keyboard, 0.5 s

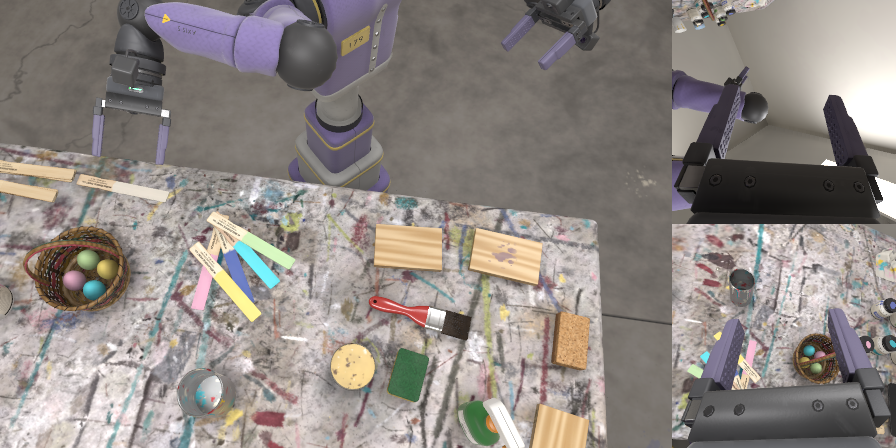R -283 606 344, -15 47 -87, -92 -39 -5, 68. L 277 599 507, -69 40 -60, 44 -43 -79, 68. Camera 1113, 0 93 37, 100 1 0

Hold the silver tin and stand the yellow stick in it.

R> d1 f51 L> f51 s1
